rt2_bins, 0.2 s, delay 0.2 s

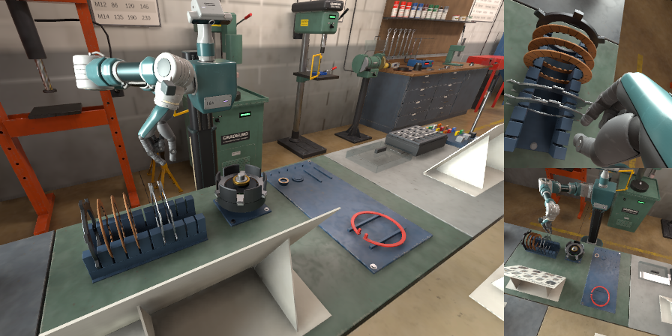R 550 -323 221, 19 23 -95, -26 -93 -27, 3, tips 15 34 124, 16 61 126, 6 43 74, -10 40 66, -22 39 60. Base. Camera 1167 -427 524, -75 45 -49, 50 86 2

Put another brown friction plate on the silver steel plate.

0 137 97 125 112 139 145 245 128 128 128 128 128 128 128 128 128 128 128 128 128 128 128 128 128 128
